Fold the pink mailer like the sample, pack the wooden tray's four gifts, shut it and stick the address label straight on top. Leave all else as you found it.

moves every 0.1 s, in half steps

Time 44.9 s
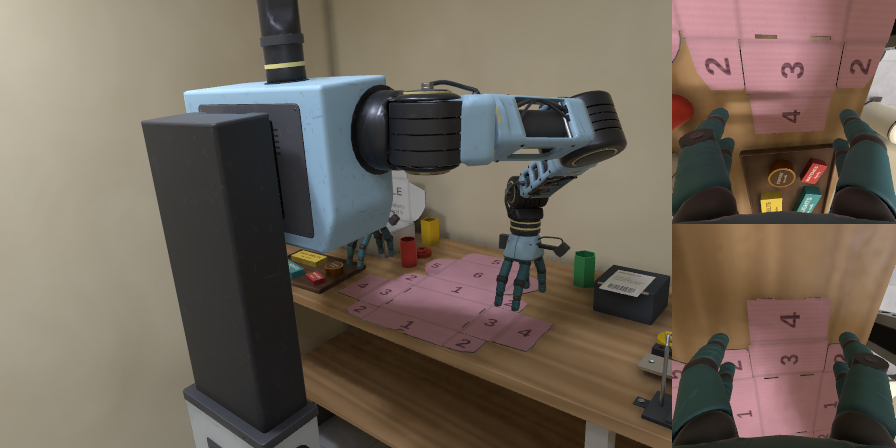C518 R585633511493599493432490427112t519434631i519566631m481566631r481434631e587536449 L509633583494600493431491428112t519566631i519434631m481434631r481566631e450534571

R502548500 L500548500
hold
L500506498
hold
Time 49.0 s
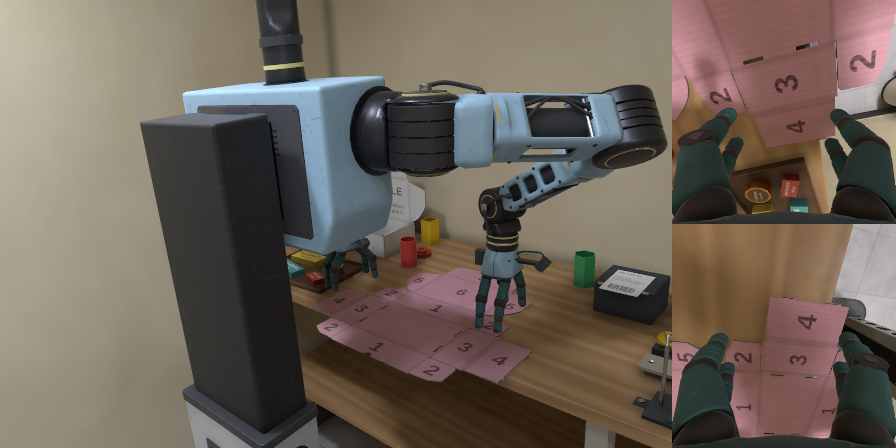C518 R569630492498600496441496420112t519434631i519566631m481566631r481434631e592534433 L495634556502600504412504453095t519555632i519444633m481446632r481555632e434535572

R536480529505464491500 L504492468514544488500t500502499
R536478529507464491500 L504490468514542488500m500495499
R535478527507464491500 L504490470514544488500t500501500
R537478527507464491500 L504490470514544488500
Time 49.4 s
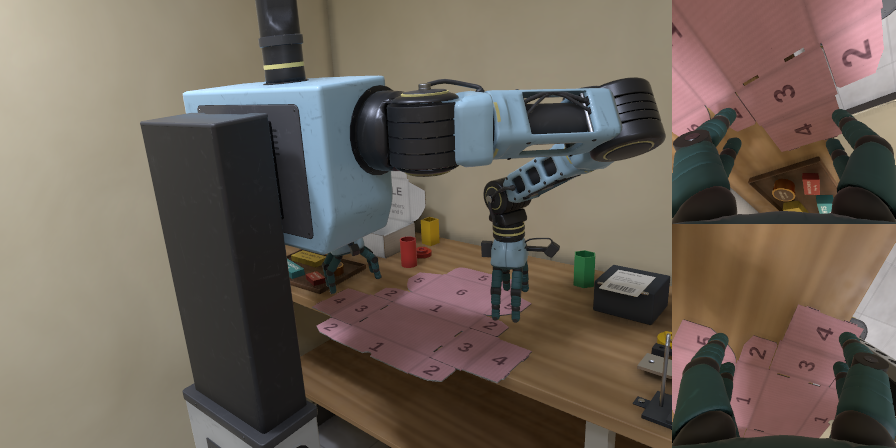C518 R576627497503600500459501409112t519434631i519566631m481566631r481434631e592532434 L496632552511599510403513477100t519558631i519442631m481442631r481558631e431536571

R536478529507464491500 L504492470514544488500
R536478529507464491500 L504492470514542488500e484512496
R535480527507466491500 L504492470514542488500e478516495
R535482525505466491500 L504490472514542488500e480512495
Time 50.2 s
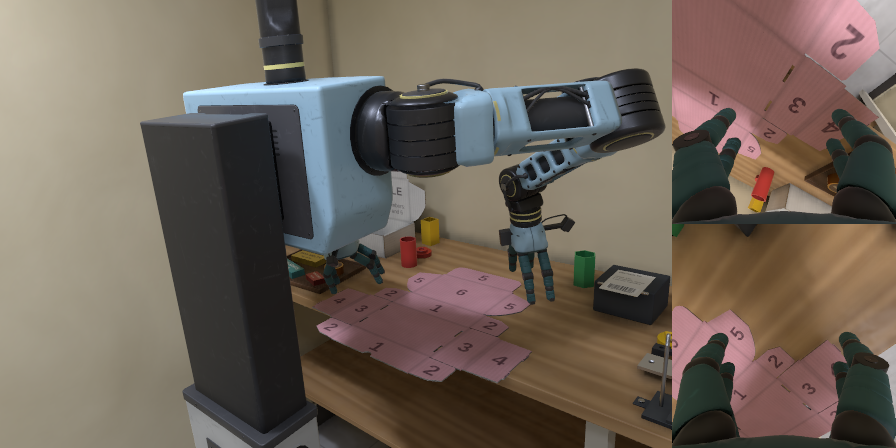C518 R589621506511599509499509400112t519434631i519566631m481566631r481434631e592529435 L498629543531594515408526529100t519558631i519442631m481442631r481558631e426539570

R540494516501464490500 L511500467518542488500
R543498514501464490500 L519510466519542491500
R543500512501464490500 L527518463521542493500
R545504510502464488500e499496510 L533524462523540495500
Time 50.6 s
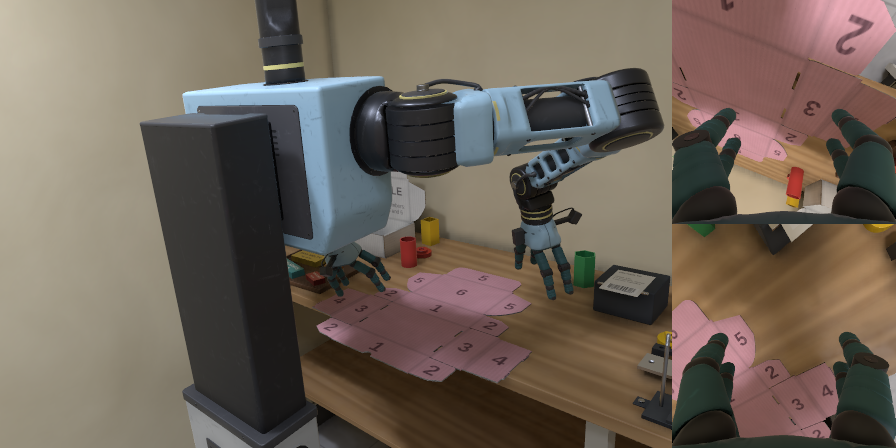C518 R596621509514598512521509403112t519434631i519566631m481566631r481434631e592529435 L502631538540590517419526553100t519558631i519442631m481442631r481558631e428542570

R545506508500466488500 L534526460525540495500
R545506508500466488500 L534526460525540495500e549542493
R543504508500466488500 L534524460525540495500e544542490
R544506506500464488500 L534526460525540495500e544540488
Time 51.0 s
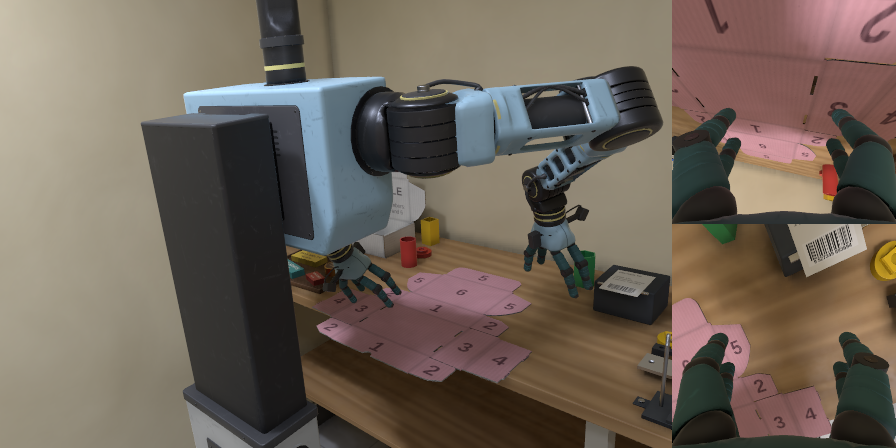C518 R604622510518597515540507409112t519434631i519566631m481566631r481434631e592528437 L508635531546587520434518573100t519558631i519442631m481442631r481558631e436549569

R544506506500464488500 L534526460525540493500e550532489
R546506506499464490500 L533526462523540493500e550528487
R547506508499464490500 L533526462523540495500e541534483
R545506508499466490500 L531526462523540495500e531538480
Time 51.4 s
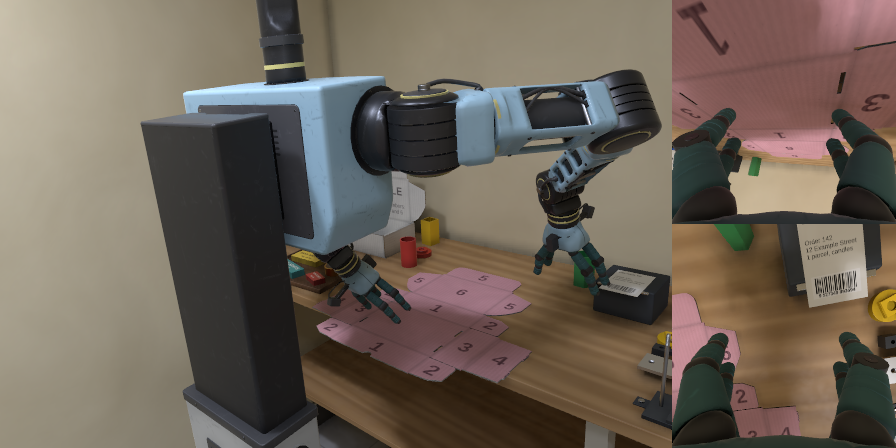C518 R612624512520596519559504419112t519434631i519566631m481566631r481434631e592529437 L514640525553582520453509588100t519558631i519442631m481442631r481558631e444554566

R541506508500468488500 L531524464523538495500
R532504504499474490500 L524518471519530494500
L515510482512518498500
hold
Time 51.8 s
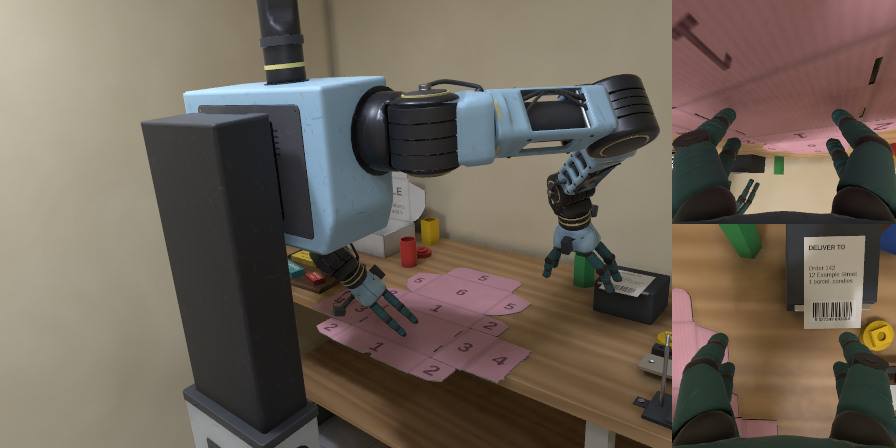C518 R617625513522595521569500428112t519434631i519566631m481566631r481434631e591531438 L518643521558579519468500595100t519558631i519442631m481442631r481558631e449559564

R500498500
hold
hold
L498500500
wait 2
L498502500
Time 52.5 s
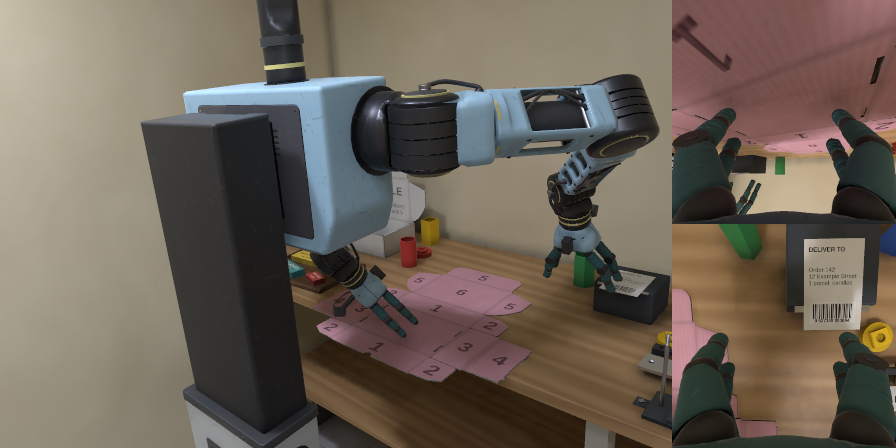C518 R617625513522595521569500428112t519434631i519566631m481566631r481434631e591531438 L518643521558579519469500595100t519558631i519442631m481442631r481558631e449559563

hold
hold
hold
Rt500490495i500500499m500500499r500494497
Rt500480488i500495501m500495501r500486493
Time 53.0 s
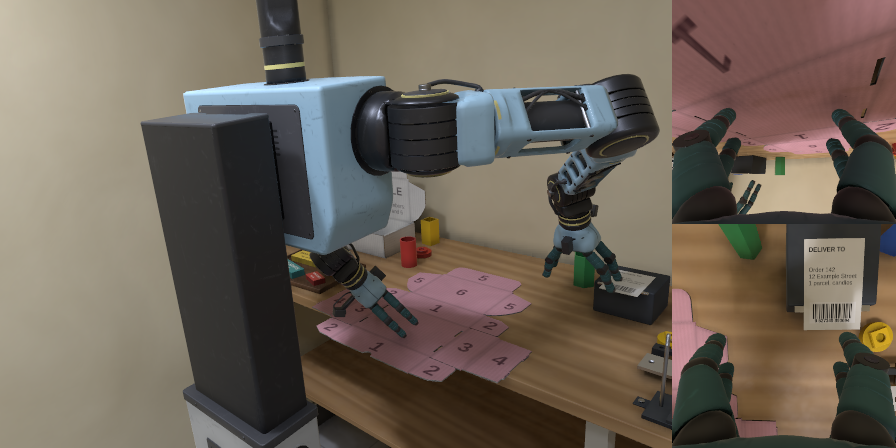C518 R617625513522595521569500428112t519428629i519566631m481566631r481431630e591531438 L518643521558579519468500595100t519558631i519442631m481442631r481558631e449559563

Rt500477485i500485504m500485504
Rt500484488i500485504m500485504r500487492
Ri500485503m500485503r500488491
Rt500497498i500485502m500485502r500489492
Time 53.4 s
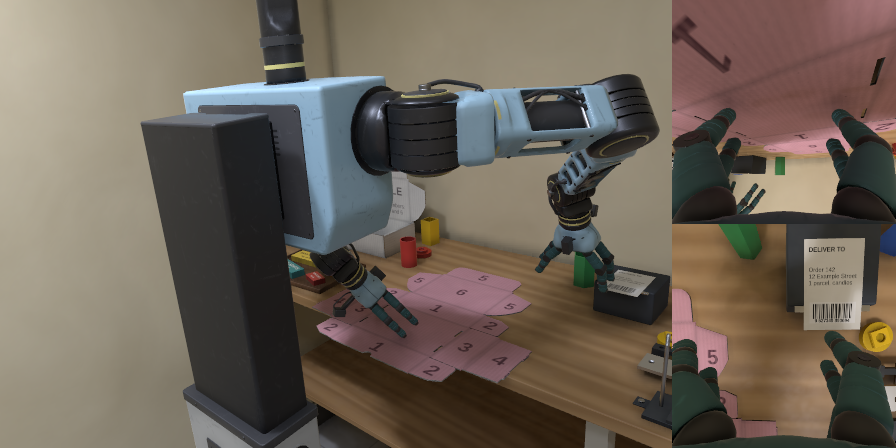C518 R617625513522595521569500428112t519410616i519550635m481550635r481415621e591531438 L518643521558579519468500595100t519558631i519442631m481442631r481558631e449559563

Ri500485502m500485502r500491493
Ri500485501m500485501
Ri500485500m500485500
Ri500485499m500485499
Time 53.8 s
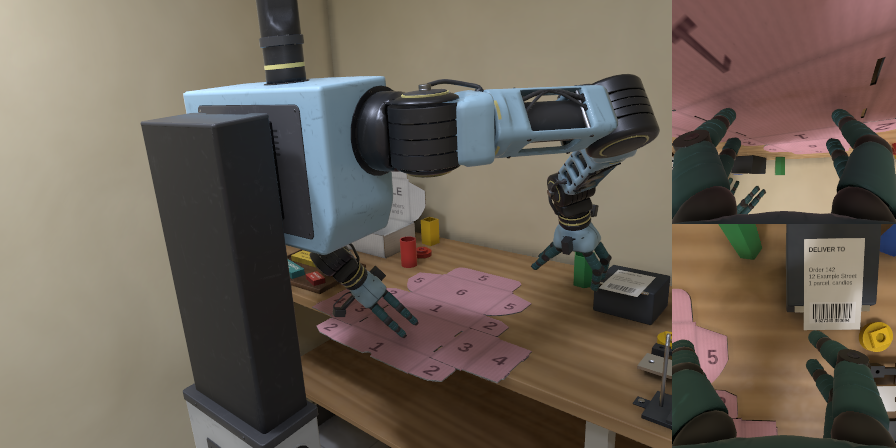C518 R617625513522595521569500428108t519408615i519532636m481532636r481409616e591531438 L518643521558579519468500595100t519558631i519442631m481442631r481558631e449559563

Ri500485498m500485498
Ri500485498m500485498
Ri500486497m500486497
Ri500486496m500486496
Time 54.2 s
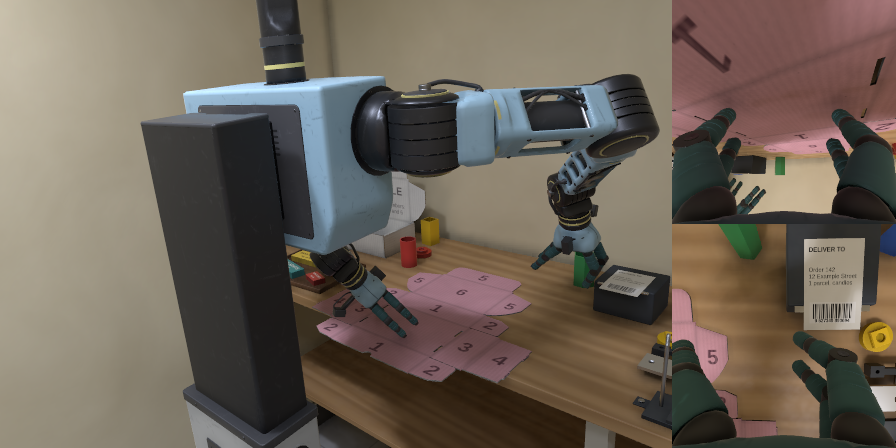C518 R617625513522595521569500428091t519408615i519515634m481515634r481408616e591531438 L518643521558579519468500595100t519558631i519442631m481442631r481558631e449559563

R498502500i500486496m500486496 L498508500498500500500
R498510500i500487495m500487495 L498524502495500503500
R496524499i500487494m500487494 L496530499500500498500
R496538497i500487494m500487494 L494522497512500489500
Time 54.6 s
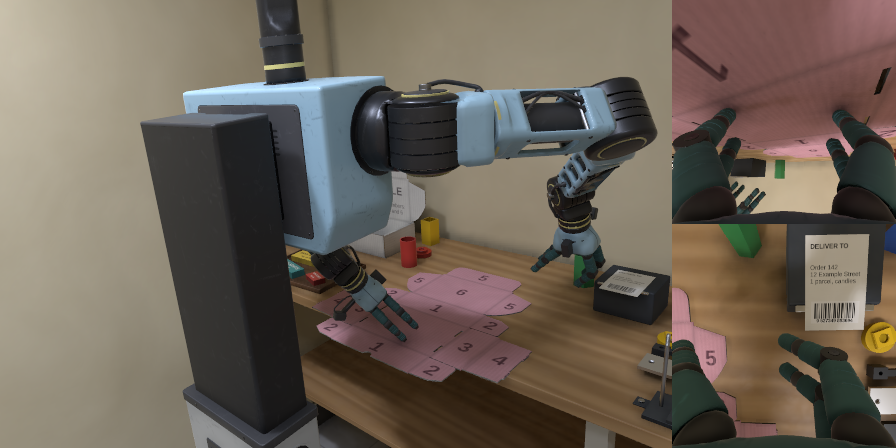C518 R617627513522595521569500428076t519408615i519500628m481500628r481408616e591532438 L518646521558579519468500595101t518559631i519442631m481442631r481558631e449560563

R496548497i500488493m500488493 L493512495523500477500e475548474
R498550500i500489493m500489493 L489512492530500470500e472560466
R502546498i500492494m500492494 L489512492535500466500
R507536493498500498500i500494495m500494495 L489512492535502468500
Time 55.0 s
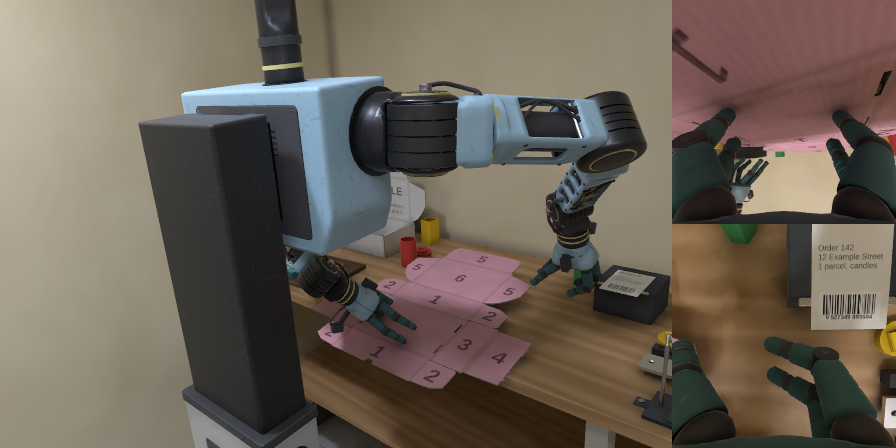C518 R617635513522595521569500428064t519408615i519488621m481488621r481408616e590537441 L517645520570564531467491594101t517558631i519441630m481442631r481558631e445568559

R498526502500500500500i500496495m500496495 L493512493530502474500t502499501e489546464
R476514525504498503500i500497496m500497496 Li500501501
R455512552511494510500i500498496m500498496 L498512500
R440514571518492519500i500498496m500498496 Lt503497501
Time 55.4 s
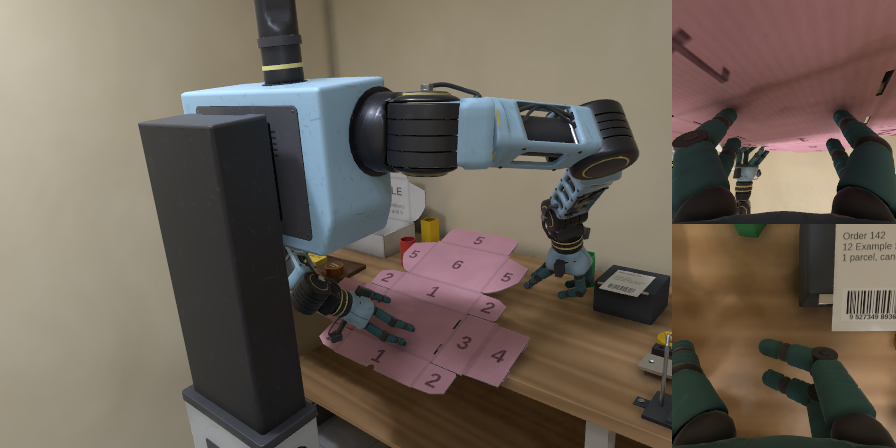C518 R613638517519595524570504429061t519408615i519485616m481485616r481408616e589539444 L516645519576554536467486593101t518560631i519443631m481442631r481558631e443573555

R439520575525488524500i500498496m500498496 Li500499501
R449524562527488528500i500498496m500498496
R459526553528486528500i500498496m500498496r500498499 Lt503496500
R465526548530488528500i500498496m500498496r500498498 Li500499500
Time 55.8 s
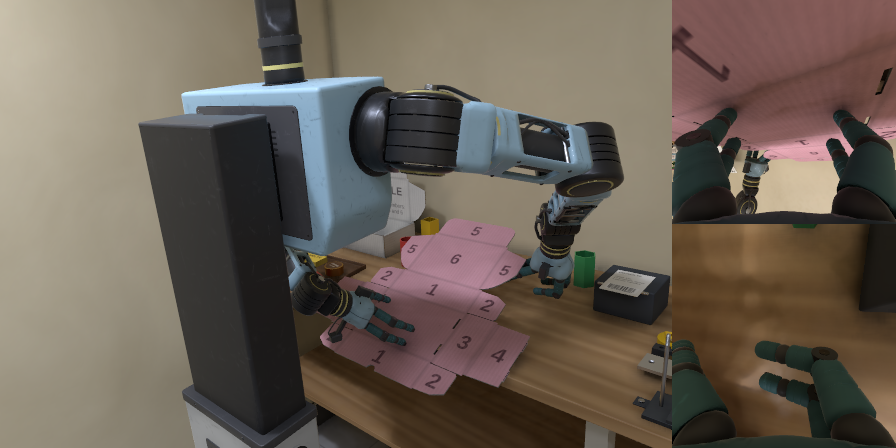C518 R604642528502592539573525436058t519408615i519482611m481482611r481408615e586547446 L516645519576554536467485593101t518559631i519443632m481442631r481558631e443573555

R468524546529488526500i500498496m500498496
R470522544527490524500i500498496m500498496r500498498 Lt503496501i500499500
R475518533522492517500i500499496m500499496r500497497 L501514506495500505500i500499500
R483512520515494510500i500499496m500499496 L503514508484500514500t503495502e489490509
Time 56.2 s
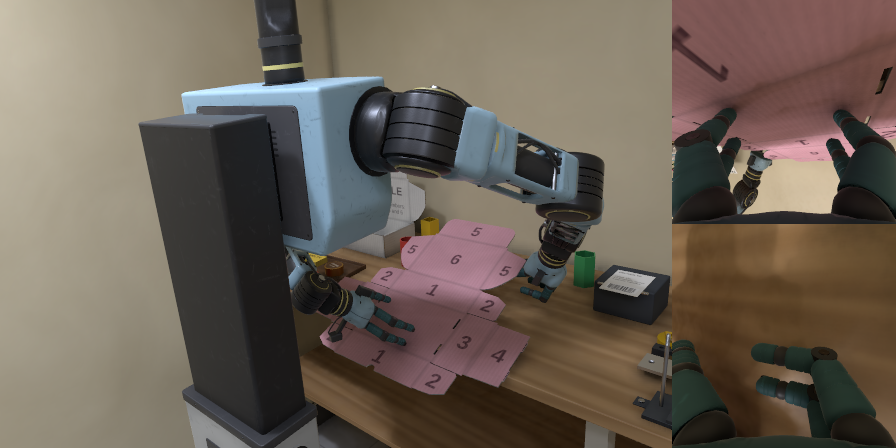C518 R599645534489586550572542444057t519408615i519480607m481480607r481406613e581557447 L516645519576554536467485593101t518559630i519442631m481442631r481558631e443573555

Ri500499496m500499496 L507516511473500521500
Ri500499496m500499496 L508518513464500525500
R500500502500500500500i500499496m500499496 L506516515459500517500
Ri500499495m500499495 L502512514458498498500
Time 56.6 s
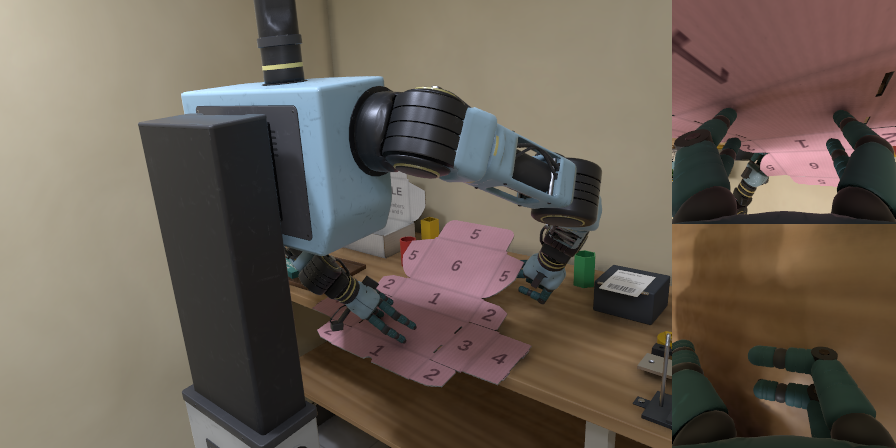C518 R599646535487584553572545447055t519408615i519479602m481479602r481405612e580559447 L517645520568569526468495595101t518559631i519442631m481442631r481558631e441568559

Ri500499495m500499495 L502508514464486485500t504494502i500498499
Ri500500496m500500496 L506508513478472483500
Ri500500495m500500495 L512512514488462486500i500500499
Ri500500495m500500495 L516516512493456489500i500501500
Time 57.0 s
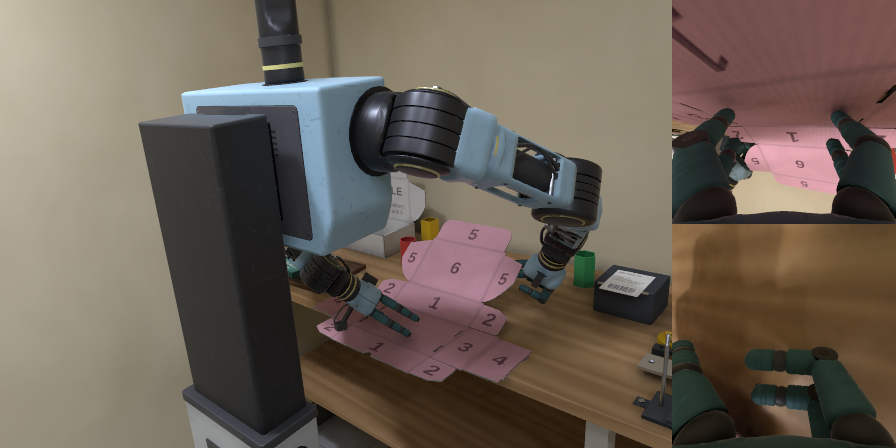C518 R599646535487584553572545447055t519408615i519479596m481479596r481405612e580559447 L518645522568567529455507589100t517557631i519441631m481442631r481558631e438569558

Ri500500495m500500495 L518514515494452487500e523542465
Ri500500495m500500495 L518514515494450487500t506496501
Ri500500495m500500495 L516516512499458492500
Ri500500495m500500495 L513526506507472505500
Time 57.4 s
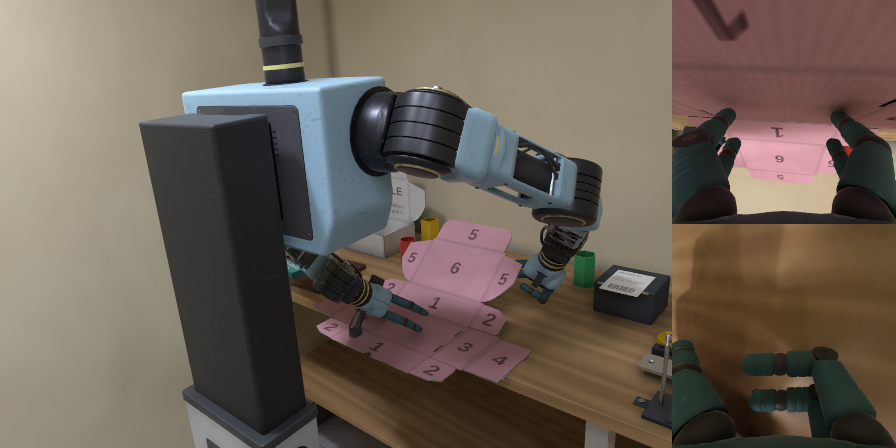C518 R599646535487584553572545447055t519408615i519479590m481479590r481405612e580559447 L521645525560564548434506575099t517557631i519442631m481442631r481558631e443576552

Ri500500495m500500495 L508530501511486510500t507497501
Ri500500495m500500495 L502526498507494507500
L498522500500498502500t507496501
hold
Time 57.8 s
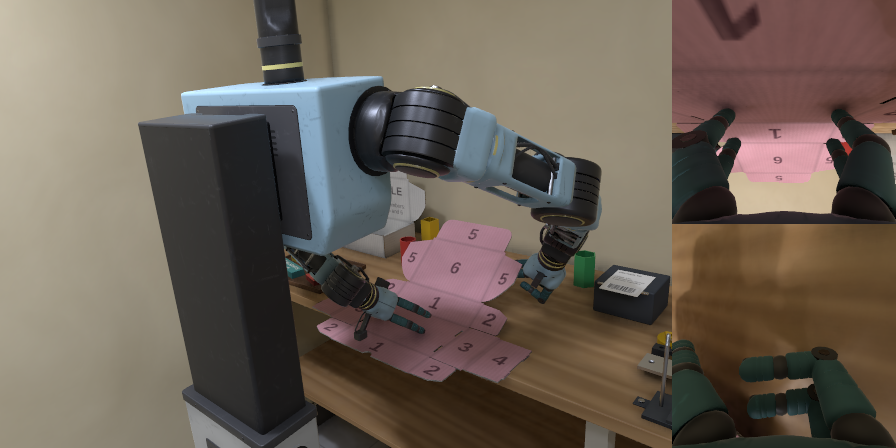C518 R599646535487584553572545447055t519408615i519479585m481479585r481405612e580559447 L522645525556564553431500573100t518558632i519441630m481442631r481558631e447578549

Li500501501
hold
R496496497 Lt506496500
R484484486495500507500
R468468469490500513500 Li500500502
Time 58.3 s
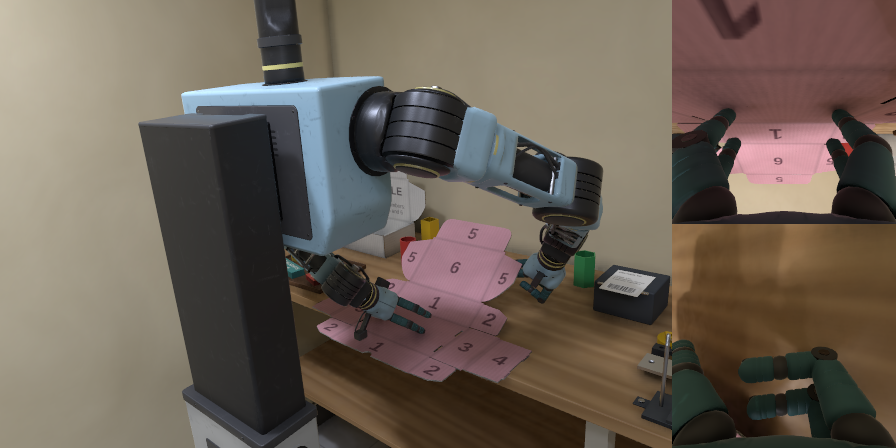C518 R598645535486584552572545447055t519408615i519479585m481479585r481405612e581558446 L522645525556564553432500573100t518558631i519442630m481442631r481558631e447578549

R452458449477502517500
R440454433468502516500 Li500501502
R439456427458504512500
R441462427453502506500 Lt506496501
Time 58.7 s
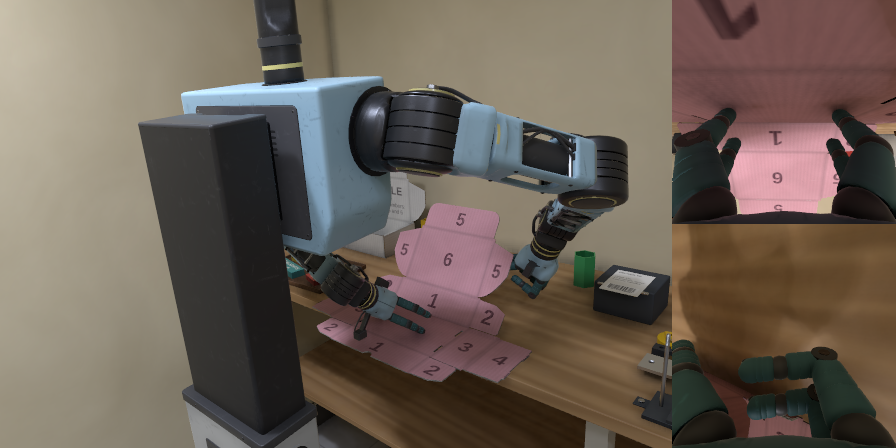C518 R589638525479589539567542439055t519408615i519479585m481479585r481405612e587549440 L522645525557564552432500574100t518558631i519442631m481442631r481558631e447578549

R443468428449502501500
R441474429450500497500e510442515
R440482433450498495500e502452527
R440488439451496491500e495464538
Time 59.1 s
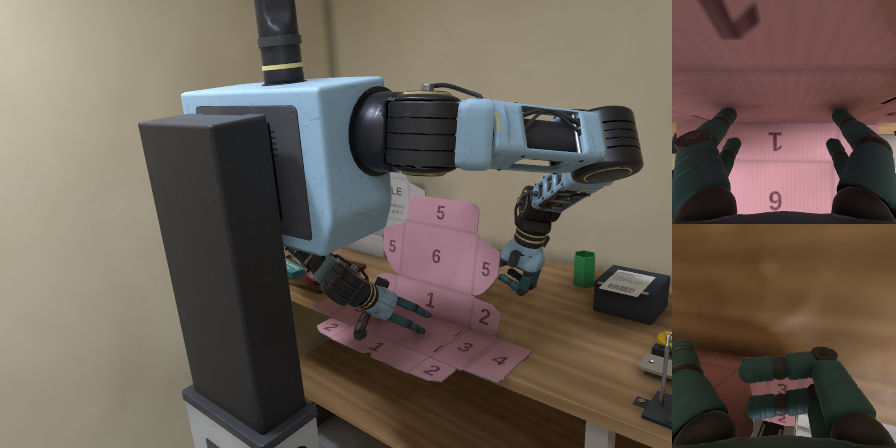C518 R579634513480597514566524429055t519408615i519479585m481479585r481404612e589540441 L522645525557564552432500574100t519558631i519442632m481442631r481558631e447578549

R442502448458496480500
R445518456468496469500
R451542463486496472500 Li500500501
R458560468499498480500 Li500501500
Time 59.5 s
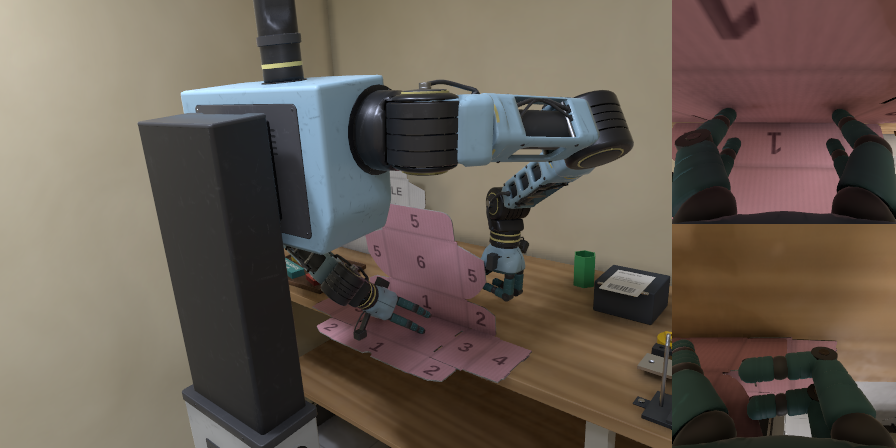C518 R571635505492600495569502427055t519408615i519479585m481479585r481403610e588536447 L522645525557564552432500574100t519558631i519442632m481442631r481558631e447578549

R458564464r500501501 Li500501500
R459554462 Li500501500
R468534469
R482518483498498500500
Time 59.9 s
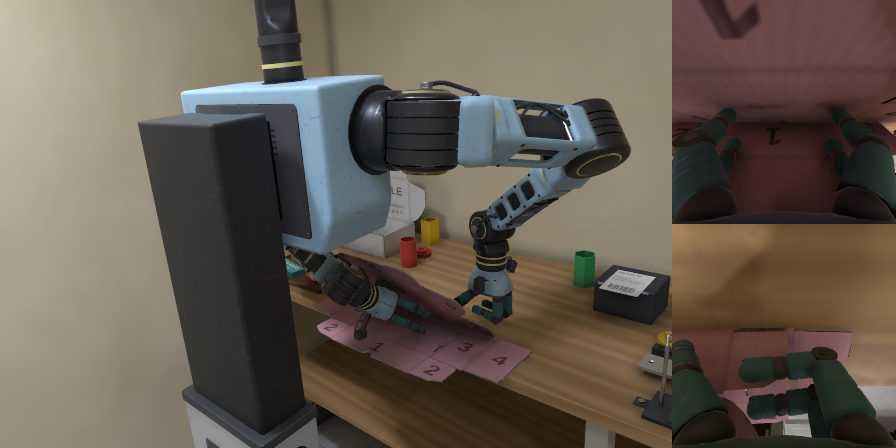C518 R564644499496600497569501427055t519408615i519479585m481479585r481402609e587540447 L522645525556564552432500573100t519558631i519442631m481442631r481558631e447578549

hold
hold
hold
Rr500504504
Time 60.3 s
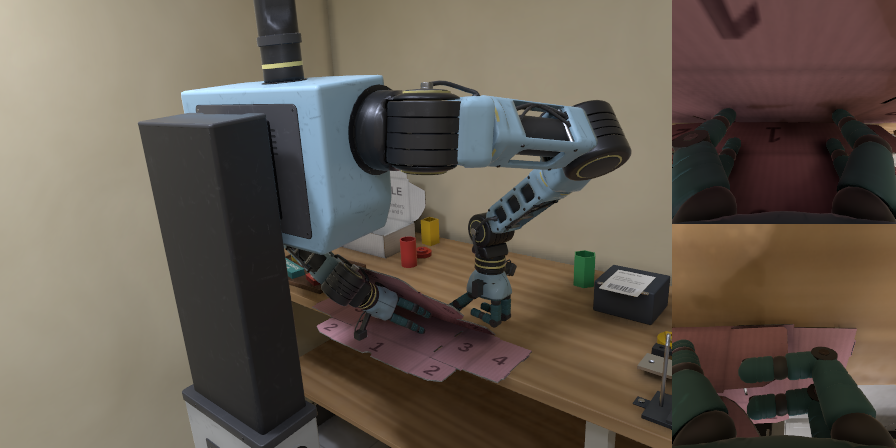C518 R564645499495600497568501427055t519408615i519479585m481479585r481402609e587540447 L522645525556564552432500573100t519558631i519442631m481442631r481558631e447578549

Rr500505505 Li500500501
Rr500506507
Rr500510509
Rr500511511
hold
Rr500512511
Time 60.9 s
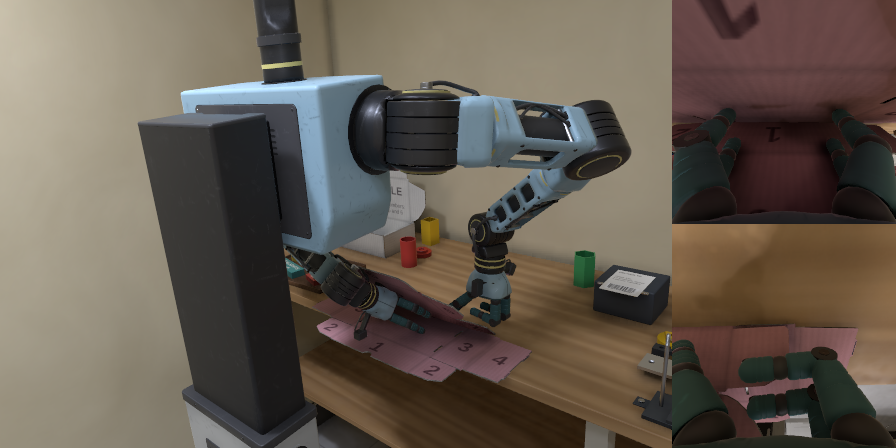C518 R563644499495600497568502427055t519408615i519479585m481479585r481404611e587540446 L522645525556564552432500573100t519558631i519442631m481442631r481558631e447578549

Rr500510509
Rr500508508
Rr500507507
Rr500507506
Rr500505505
Rr500504504 Lt507496500
Rr500503503
Rr500502502
Rr500502502
Rr500502502
Lt506496501
Lr500501501
hold
Rr500504504
hold
Rr500506506
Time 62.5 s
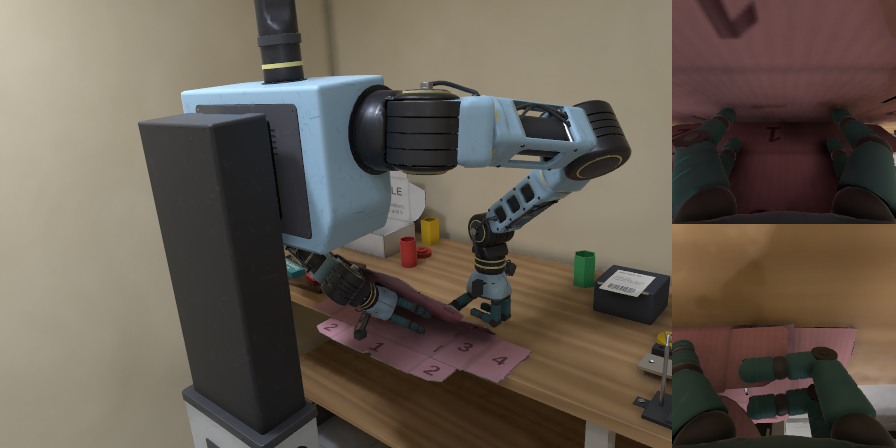C518 R564645499495600497568501427055t519408615i519479585m481479585r481402610e587540447 L522645525557564552432500574100t519558631i519442631m481442631r481559632e447578549

Rr500509509 Lr500499500
Rr500511511 Lr500499499
R510494503501496496500 Lt505496501
R527476512501496494500 Li500501500
R556474534494496499500r500508508 Lt505497501
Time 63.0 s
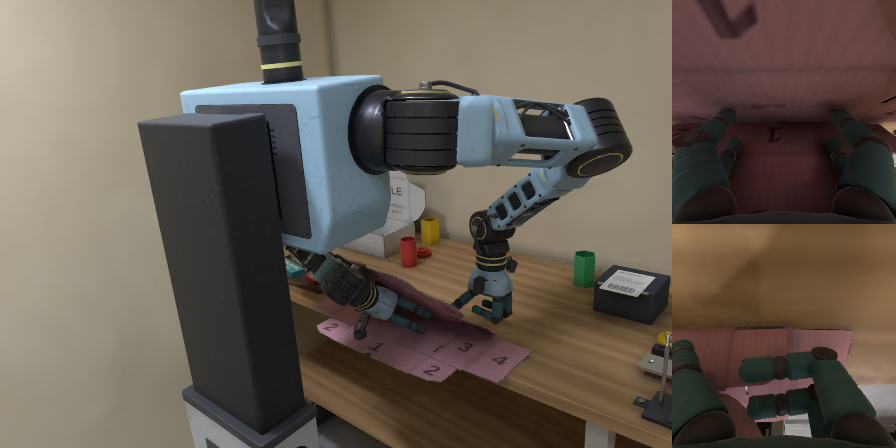C518 R566642500496600497569501427055t519408615i519479585m481479585r481409616e588539446 L522645525556564553432500573100t519558631i519442631m481442631r481558631e447578549

R582486568484496512500r500502502
R580506579479498521500r500496496 Li500501501
R560522567481498520500r500496496
R550512533495500507500r500496496 L496524501
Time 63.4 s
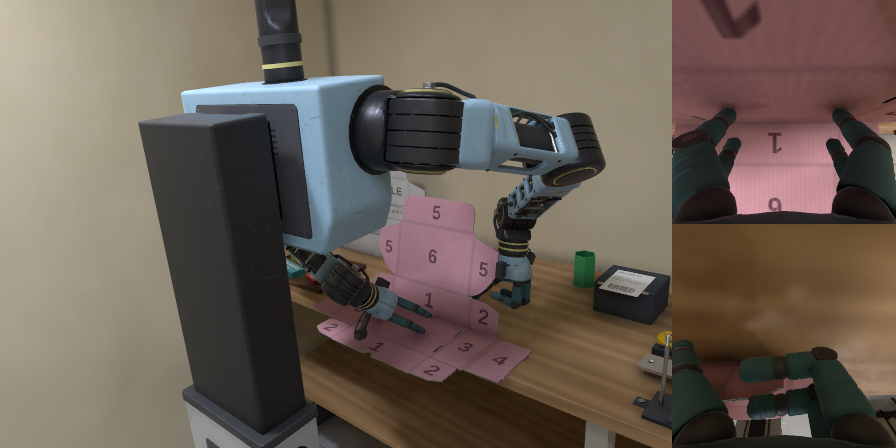C518 R578643510486598487569500428055t519408615i519479585m481479585r481407615e583544454 L522645525556564552432500573100t519558631i519442631m481442631r481558631e447578549

R563484496512500487500r500499499 Lt505496500
R583454465524500475500r500501501
R597436440526500473500
R588436431521500483500r500501501
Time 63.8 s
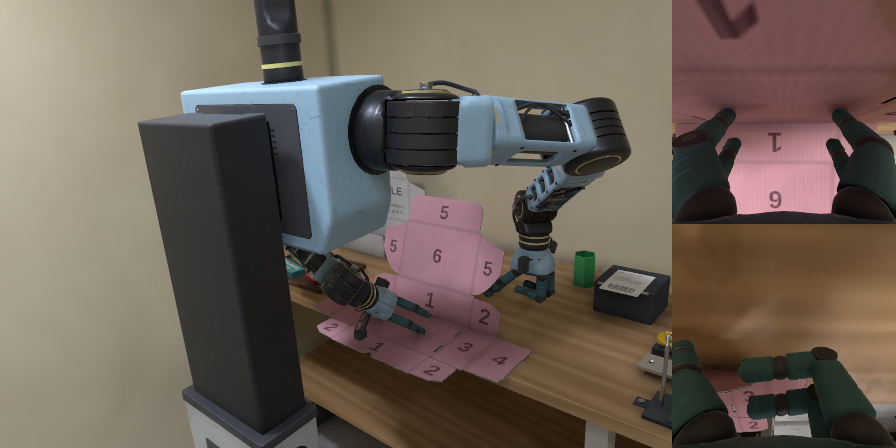C518 R591636505498600498569500428055t519408615i519479585m481479585r481408615e588539446 L522645525556564552432500573100t519558631i519442631m481442631r481558631e447578549

R571446435509500491500
R547462452502500498500
Lt505496501
R510494489498500502500
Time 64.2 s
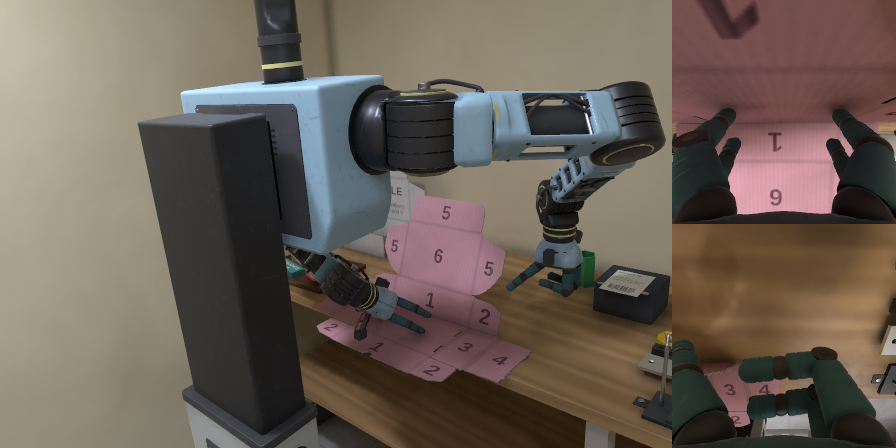C518 R599630497500600501569500428055t519408615i519479585m481479585r481408615e592533434 L522645525557564552432500574100t519558631i519442631m481442631r481558631e447578549

hold
hold
R500500502 Li500501502
hold
hold
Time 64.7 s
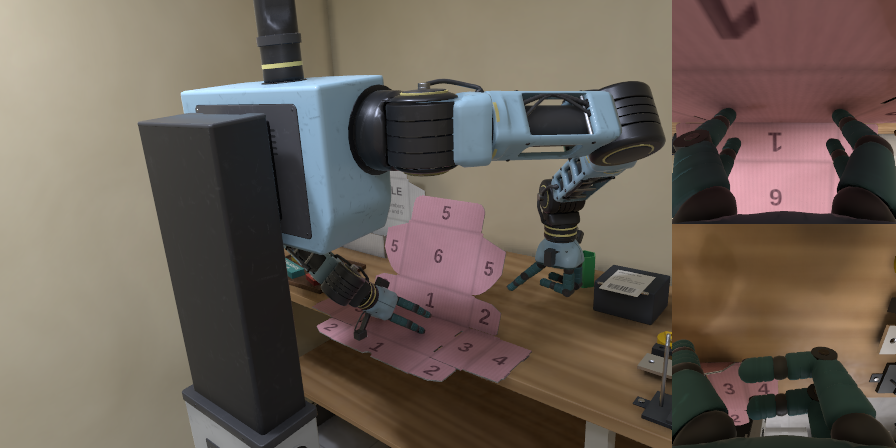C518 R599630497500600500569500428055t519408615i519479585m481479585r481408615e592533434 L522645525557564552432500574100t519558631i519442631m481442631r481558631e447578549

R502500502 Lt505496501
R503502505
hold
Li500501500
